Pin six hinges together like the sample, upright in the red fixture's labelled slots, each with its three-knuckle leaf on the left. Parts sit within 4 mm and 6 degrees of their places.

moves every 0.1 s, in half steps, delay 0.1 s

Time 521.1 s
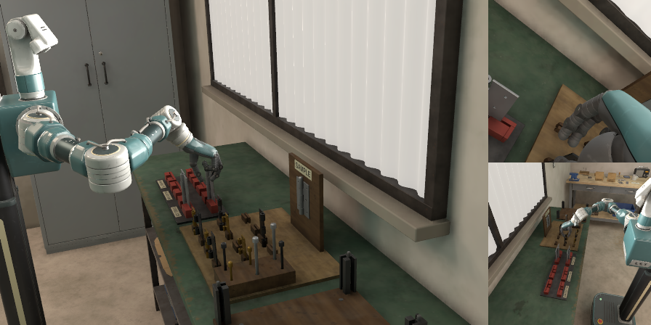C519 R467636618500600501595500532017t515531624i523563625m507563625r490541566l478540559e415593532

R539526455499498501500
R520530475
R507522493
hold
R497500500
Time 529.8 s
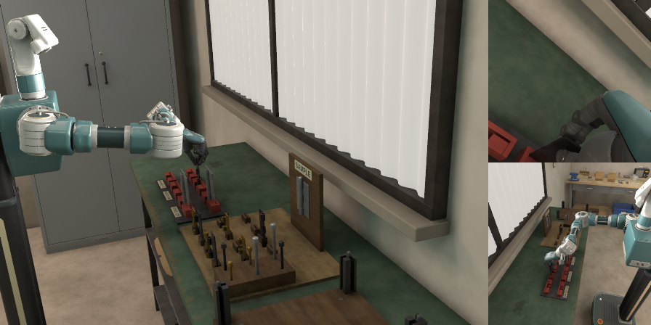C519 R448648697505600500594496534000t515539624i524553625m507552625r490542557l478542551e438599606

R497510500
R497510500
R499512501
R499512501
R499510501
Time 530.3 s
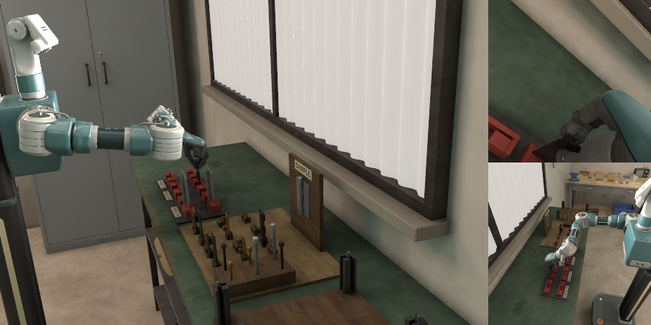C519 R448652697505600500594496534000t515539624i524553625m507552625r490542557l478542551e437601606

R497508500
hold
hold
R499498501
hold
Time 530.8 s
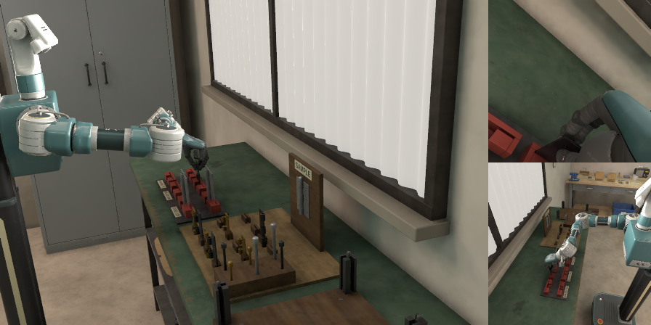C519 R448653697505600500594495534000t515539624i524553625m507552625r490542557l478542551e437602606

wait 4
R497500500t500506498i499497499m499496498
Rt501500500i500499500m500499500
Rt500499500i500501500m500501500
Rt500498500i500502500m500502500
Rt500498500i500503500m500503500
